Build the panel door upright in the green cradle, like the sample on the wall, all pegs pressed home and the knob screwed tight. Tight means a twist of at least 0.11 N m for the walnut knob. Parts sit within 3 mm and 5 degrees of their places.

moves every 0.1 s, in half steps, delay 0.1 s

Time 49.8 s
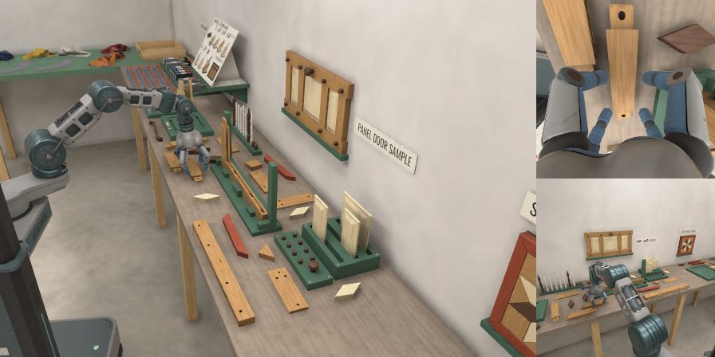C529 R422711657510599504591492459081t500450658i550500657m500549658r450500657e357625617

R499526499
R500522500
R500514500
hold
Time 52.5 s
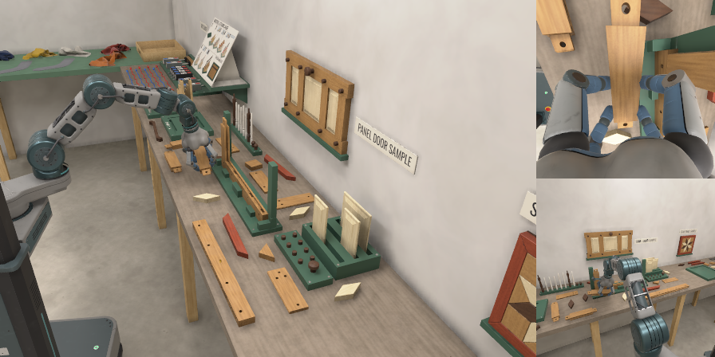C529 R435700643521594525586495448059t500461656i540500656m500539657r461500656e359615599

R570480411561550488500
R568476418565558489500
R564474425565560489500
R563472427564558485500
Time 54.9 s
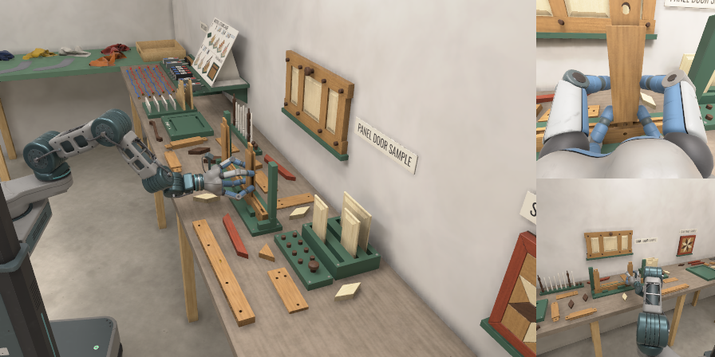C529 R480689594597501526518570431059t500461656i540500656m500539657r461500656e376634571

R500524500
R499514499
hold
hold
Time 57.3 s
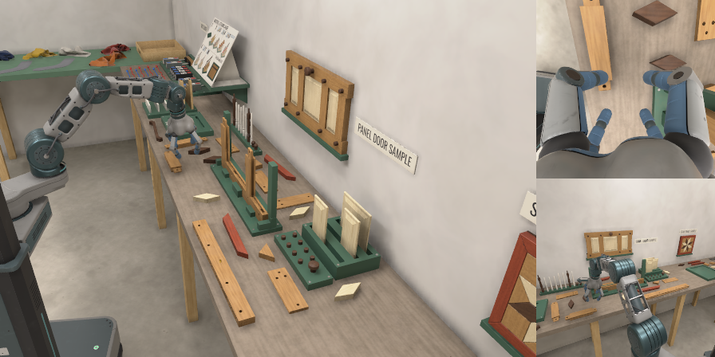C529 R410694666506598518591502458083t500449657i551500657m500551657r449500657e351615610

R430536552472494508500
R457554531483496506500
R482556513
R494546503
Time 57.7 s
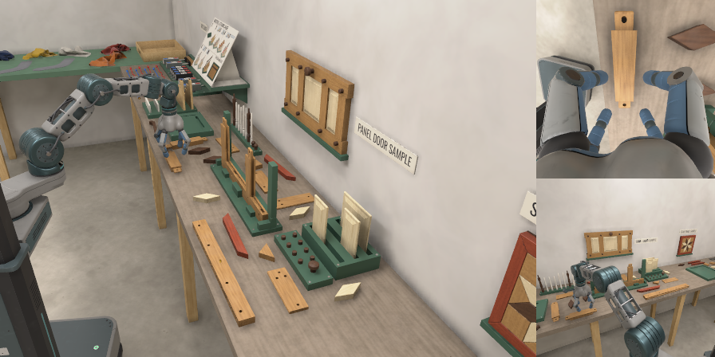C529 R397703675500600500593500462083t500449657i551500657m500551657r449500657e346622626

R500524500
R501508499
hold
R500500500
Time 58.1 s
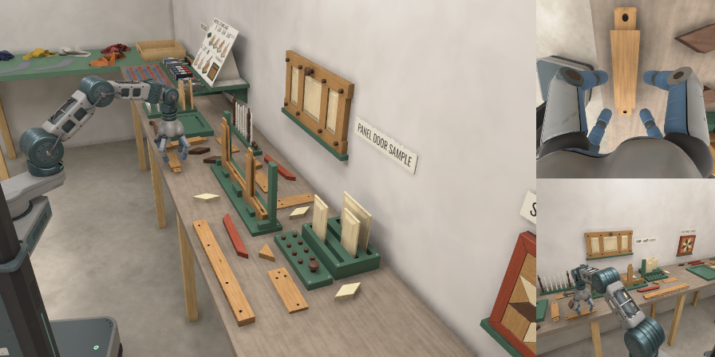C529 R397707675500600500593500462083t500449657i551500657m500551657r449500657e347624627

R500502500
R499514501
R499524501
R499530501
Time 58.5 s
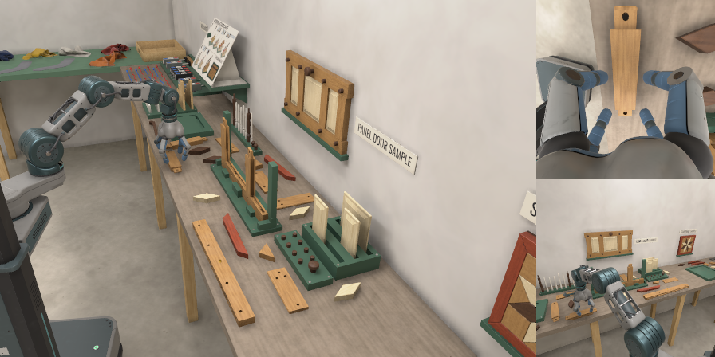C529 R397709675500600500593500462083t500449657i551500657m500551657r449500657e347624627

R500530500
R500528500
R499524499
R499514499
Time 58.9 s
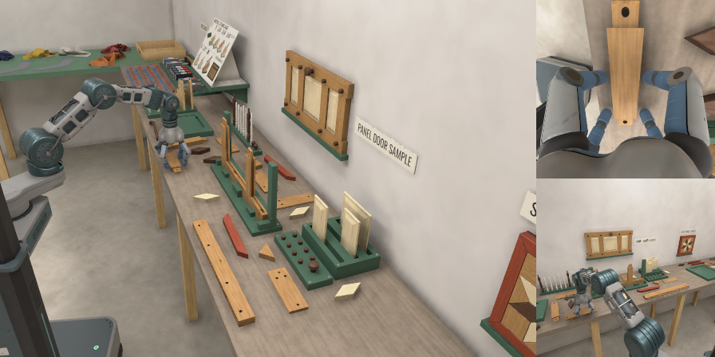C529 R397716676500600500593500462083t500449657i551500657m500551657r449500657e348626628

hold
hold
Rt500505500i496500500m500495500r504500500
hold
hold
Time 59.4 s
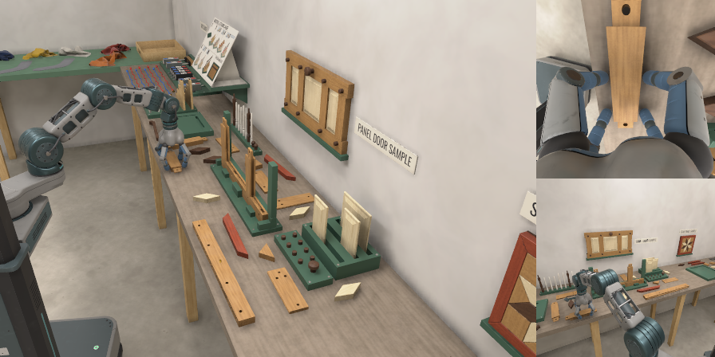C529 R397717675500600500593500462079t500451657i549500657m500549657r451500657e348627628

Rt500505500i496500500m500495500r504500500
Ri496500500m500495500r504500500
Rt500504500i496500500r504500500
Rt500499500i496500500m500495500r504500500
Rt500499500i500500501m500501500r504500500
Rt500507498i491500498m500490497r509500498
Rt500522493i470500489m500470488r530500489
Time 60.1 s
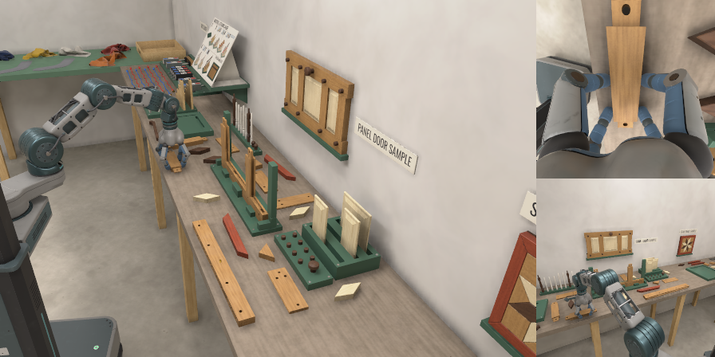C529 R397717675500600500593500462069t500456657i544500657m500543658r456500657e348627628

Rt500533486i453500476m500453475r546500476
Rt500534485i450500472m500450472r549500472
R500496500t500531486
R500482500i454500474m500453473r545500474
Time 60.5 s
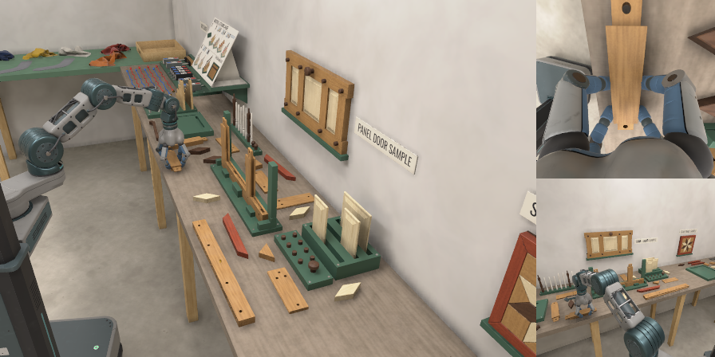C529 R397717675500600500593500462058t500462655i539500656m500539656r462500656e348627628

R500466500
R500458500
R503452500500502500500
R516446493506506494500
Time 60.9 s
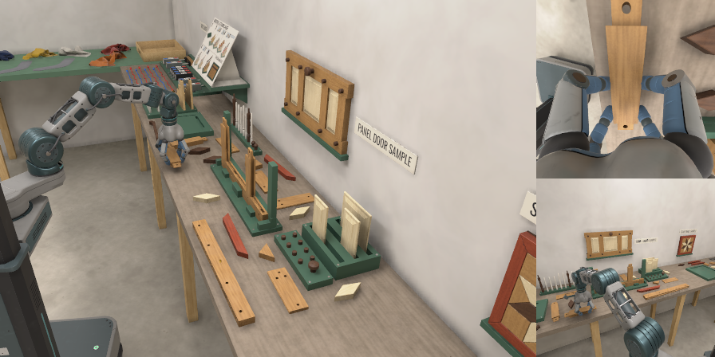C529 R397711675500600500593500462057t500462655i539500656m500538656r462500656e347625628

R534440486514512486500
R560444469527520473500
R585456455538530465500
R597466438551538461500
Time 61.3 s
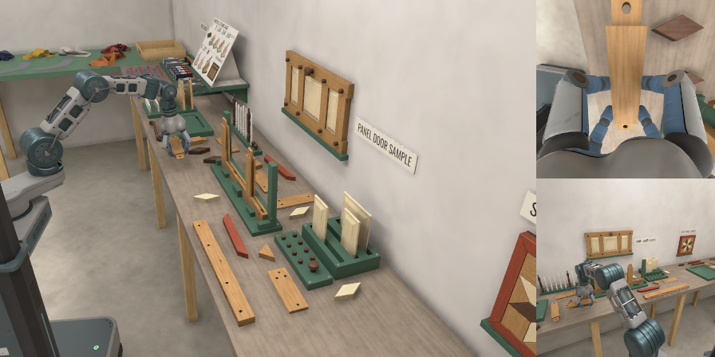C529 R405699673512599511589495454057t500462655i539500656m500538656r462500656e344616621

R594472430561544459500
R580472424567548465500
R567468425572550471500
R560466430574550475500
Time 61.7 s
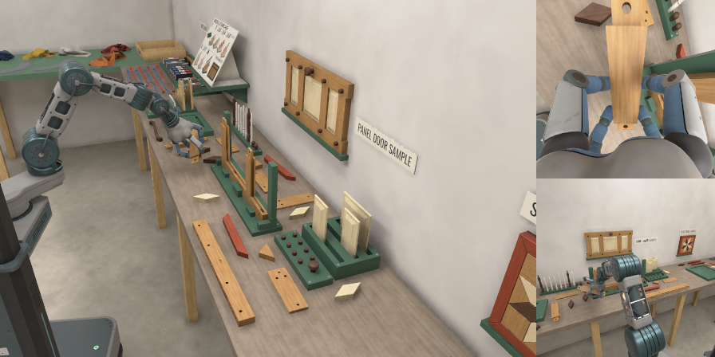C529 R425692659545580540568498426057t500462655i539500656m500538656r462500656e339606605

R556466434575550479500
R557470438578550482500
R560472441578548482500
R570476445575544479500
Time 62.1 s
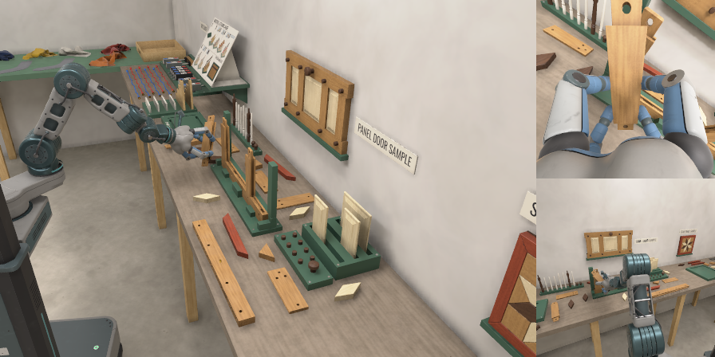C529 R438684645574543552539536415057t500462655i539500656m500538656r462500656e343606596

R577484452568540475500
R575504471548528475500
R565520492527516482500
R551526506513508490500
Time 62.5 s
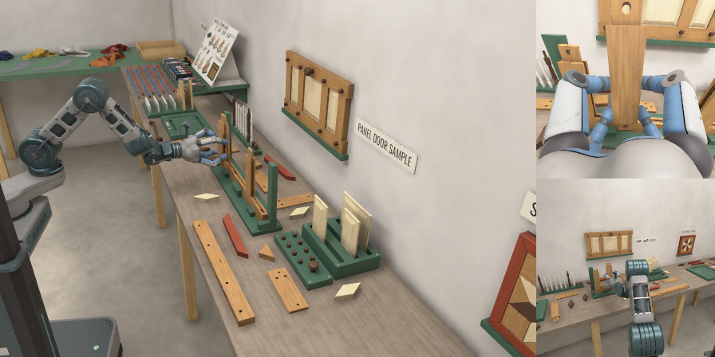C529 R454680635591506541526568431057t500462655i539500656m500538656r462500656e357618595

R535524513
R518516510
hold
hold
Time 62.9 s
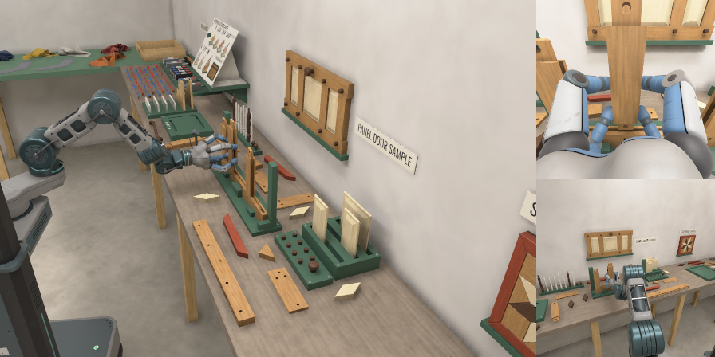C529 R463684636593500538526571435057t500462655i539500656m500538656r462500656e363627597

hold
Ri454501473r545501474
Ri454501473r545501474
R501502501i454501473r545501474
R504510504497502500500t500530487i454501474r545501474
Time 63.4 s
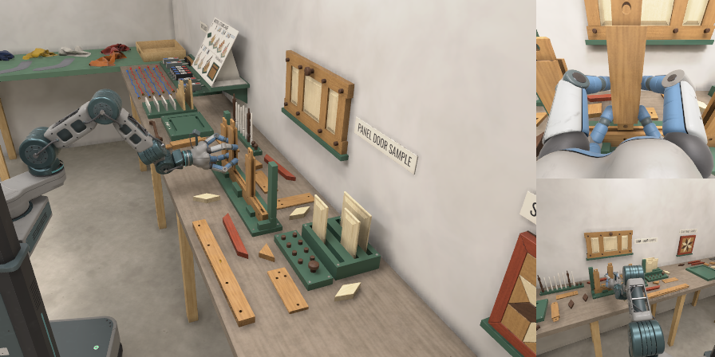C529 R463684636593500538526571434057t500462655i539500656m500538656r462500656e363627597

R506516503i454501474r545501474
R501516504i454501473r545501474
R500520500i454501473r545501474
R500524500i454501474r545501474
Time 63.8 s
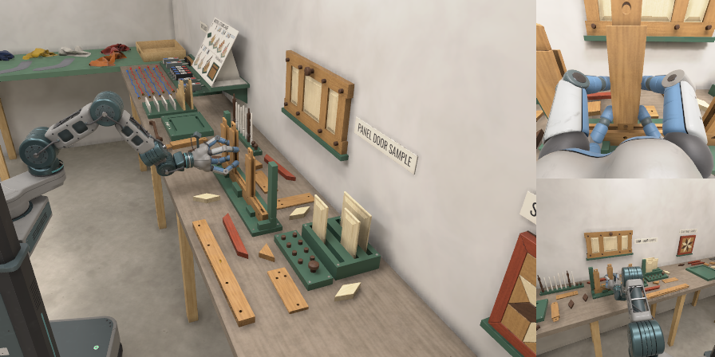C529 R463688637593501537526570433057t500462655i539500656m500538656r462500656e364629599

R500526500i454502474r545502474
R499526499i454502474r545502474
R499520499i454502473r545502474
Ri454502474r545502474
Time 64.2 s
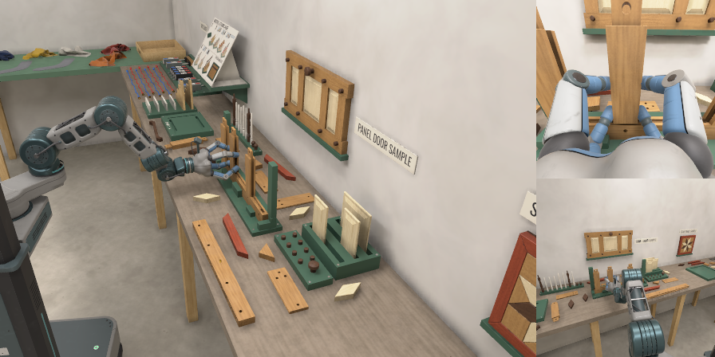C529 R463693637593501537526570433057t500462655i539500656m500538656r462500656e367633599

Ri454502474r545502474
Ri454502474m499454473r545502474
Ri454502474m499454473r545502474
Rt500516495i474501490m500474490r525501490
R500502500t500499500i501500500m500499500r500500499
Rt500498500i502500500m500502500r498500500
Rt500496500i504500500m500504500r496500500
Rt500491500i509500500m500510500r491500500
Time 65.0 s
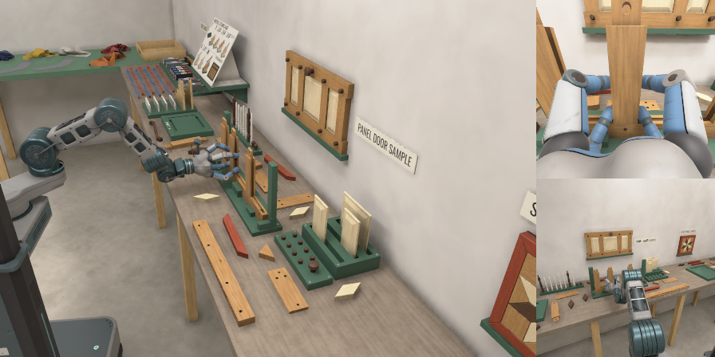C529 R463694637593501537526570434062t500460656i541500656m500540656r459500656e367634598

Rt500489501i510500500m500511500r489500501
Rt500490502i510500501m500510501r490500502
Rt500496501i504500501m500505501r495500501
Rm500501501
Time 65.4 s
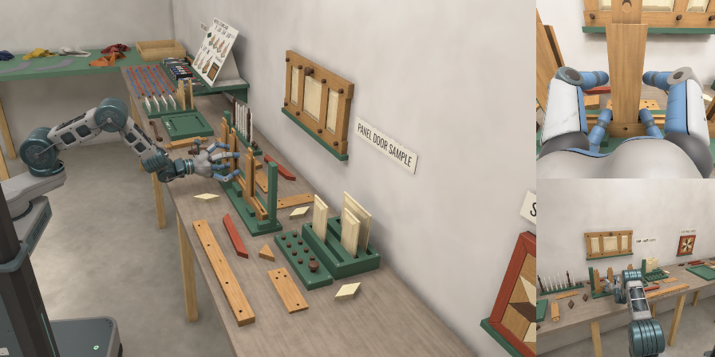C529 R463694637593501537526570433083t500449657i551500657m500551657r450500657e367634598

hold
R492500497
R477498491r497500501
R465498487
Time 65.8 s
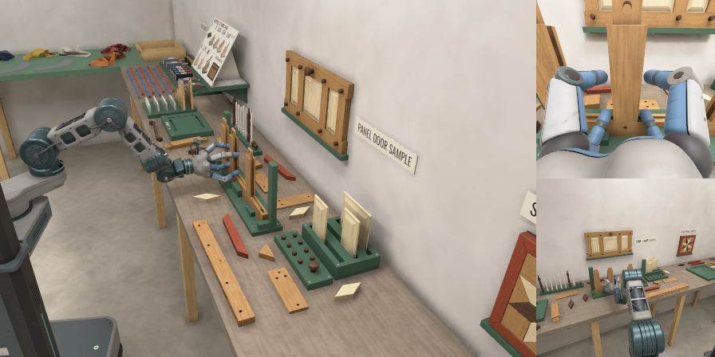C529 R462694636593501537526570433085t500448657i552500657m500552658r448500657e367634598

R453498487500498503500r500500501e510482473
R445500504499488510500r501500500e510476470
R439502527494474520500e496464470
R436504558487458524500
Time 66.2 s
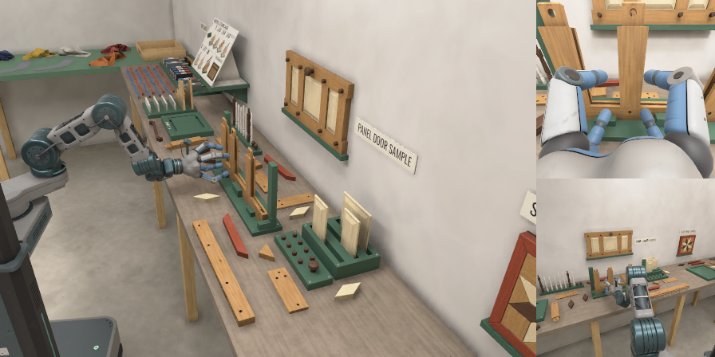C529 R451695636591507542525571434085t500448657i552500657m500552658r447500658e368630594

R439504583479446524500
R444504594470440524500
R444500597463438520500
R449496590459444512500
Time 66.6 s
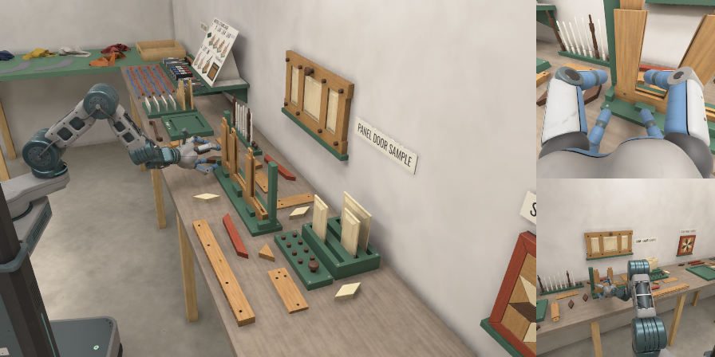C529 R438696654566531569539564434085t500448657i552500657m500552658r448500658e363620592

R460490582458452508500
R471488568462462504500
R479488549470472501500
R487490530480484500500
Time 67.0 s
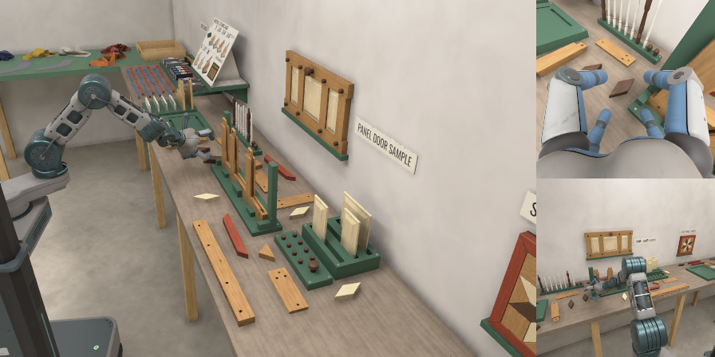C529 R429695671540554574558547434085t500448657i552500657m500552658r448500658e357614597

R494494514
hold
hold
hold
B503500500
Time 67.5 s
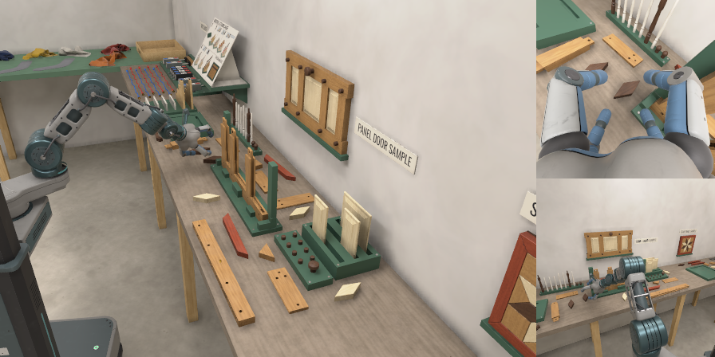C529 R428694673537559572561543434085t500448657i552500657m500552658r448500658e355613600

B513500500
B527500500
B540500500
B550500499
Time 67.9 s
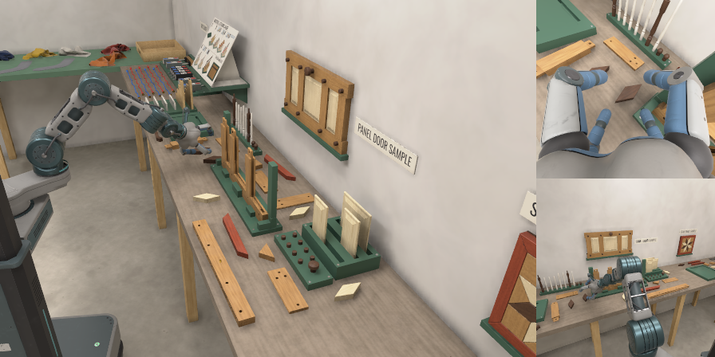C529 R427694679537558572561543434085t500448657i552500657m500552658r448500658e355613605

B556500499
B557500499
B555500499
B550500499
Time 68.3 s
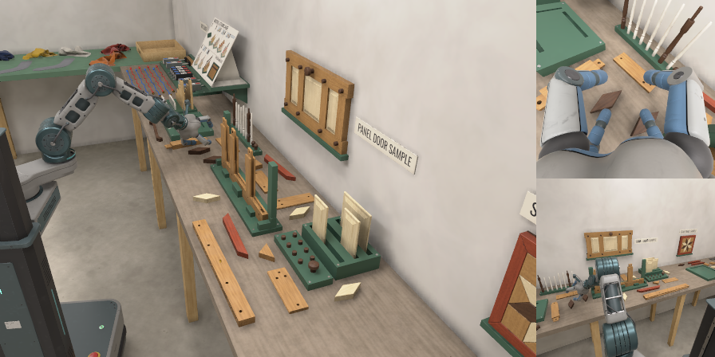C529 R424694703537559572561543434085t500448657i552500657m500552658r448500658e352613629

B542500499
B530500500
B516500500
hold
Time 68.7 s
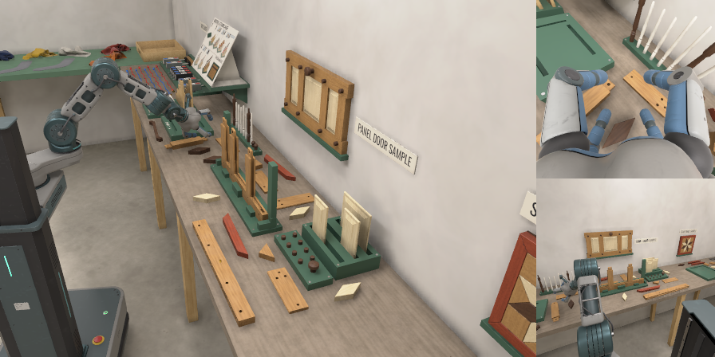C529 R422694722537559572561543433085t500448657i552500657m500552658r448500658e350613648

hold
R501500499500498500500
hold
R499500501
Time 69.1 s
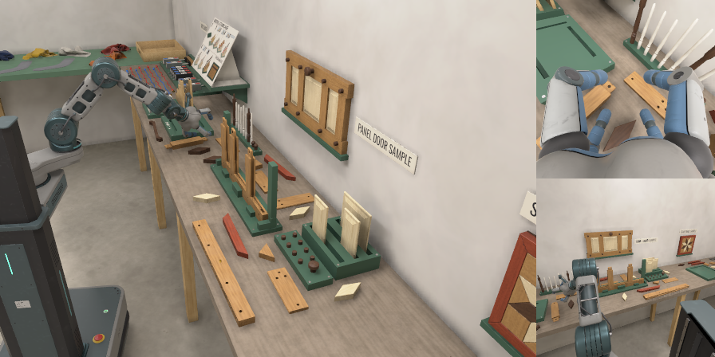C529 R422694722537559572561543434085t500448657i552500657m500552658r448500658e350613649

hold
hold
hold
hold
E494500
